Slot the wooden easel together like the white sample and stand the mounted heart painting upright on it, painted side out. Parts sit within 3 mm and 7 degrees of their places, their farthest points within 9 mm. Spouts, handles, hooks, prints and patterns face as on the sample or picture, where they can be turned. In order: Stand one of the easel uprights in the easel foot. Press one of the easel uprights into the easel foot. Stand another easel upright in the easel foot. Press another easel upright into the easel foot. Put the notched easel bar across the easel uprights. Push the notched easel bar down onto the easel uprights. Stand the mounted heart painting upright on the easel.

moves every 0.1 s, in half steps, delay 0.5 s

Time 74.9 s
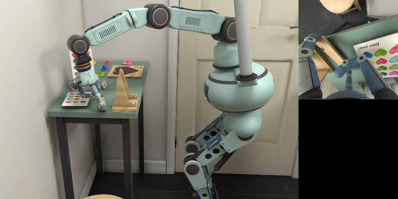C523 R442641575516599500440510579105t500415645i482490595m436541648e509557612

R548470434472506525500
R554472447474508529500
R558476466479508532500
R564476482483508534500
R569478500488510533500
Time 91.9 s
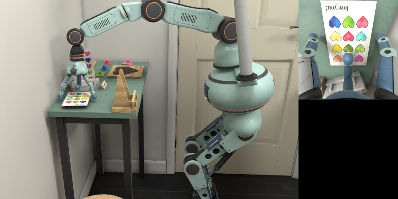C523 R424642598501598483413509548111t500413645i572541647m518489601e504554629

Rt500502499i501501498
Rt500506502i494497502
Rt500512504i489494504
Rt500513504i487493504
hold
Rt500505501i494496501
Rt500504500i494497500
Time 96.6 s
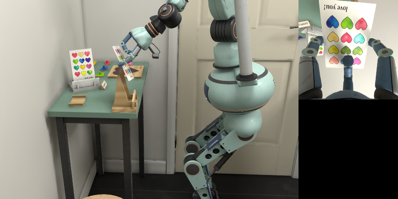C523 R472593578420560498463447424087t500428649i553531650m518489596e559494629

R500516500
R499508502
R499504502
hold
hold
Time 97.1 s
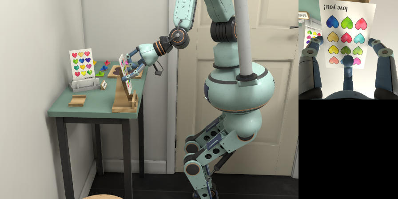C523 R475604577411545502477457413087t500428649i553531650m518489596e552501616

hold
R498504499501500498500
R496510495
R496514495503498499500
R496512495503498499500
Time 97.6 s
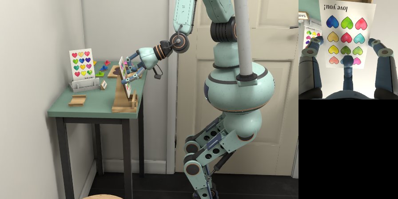C523 R475606577410543502478458412087t500428649i553531650m518489596e550503614

R497512498501500498500
R497512498501500498500
R498512499
R500510500
R500506500
R500504500
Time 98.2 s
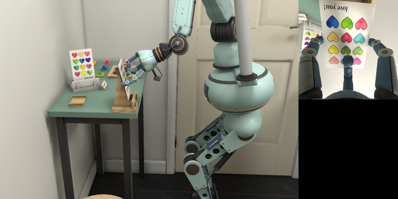C523 R474608576410544502478460411087t500428649i553531650m518489596e549504612

R500504500
hold
hold
Rt500486494i503502500
Rt500481491i511506498
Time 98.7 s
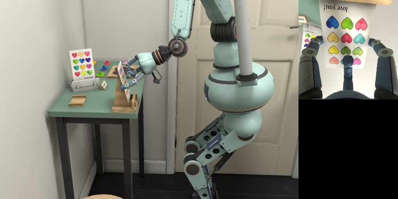C523 R474611576411545502478460411087t500428649i553531650m518489596e547506611

Rt500481490i514508496
Rt500489495i514507496
Rt500496499i513506495
Rt500499502i510505496
Ri509504496
Ri507504497
Ri506503497
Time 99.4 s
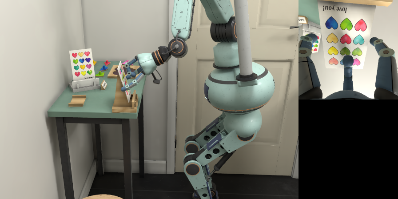C523 R474612576411545502478460411105t500411641i561536649m518489596e547506611

Ri505503498
Rt500498499
Rt500496498
R503500499
R518496498t500496498
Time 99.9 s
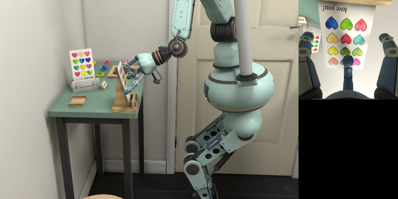C523 R474612576411545502478460411119t500407641i576544643m518489596e547506611

R537490498
R549486498
R558486499
R566488498
R567490496t500501500
R556492498501500498500
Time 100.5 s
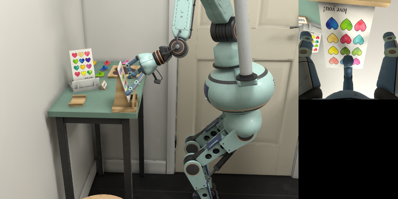C523 R475611575411545502478460411126t500402639i581547641m518489596e548506611

R542494499
R525496498
R516498498t500499500
R509500501
R504500501
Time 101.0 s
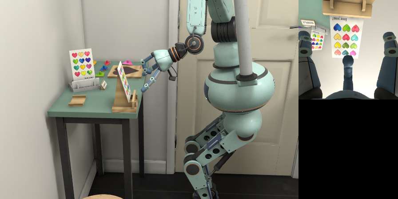C523 R491608575410545502478460411127t500401638i581547641m518489596e556501611

R503500499
hold
Rt500501500
hold
Rt500511506i482490506m490506522
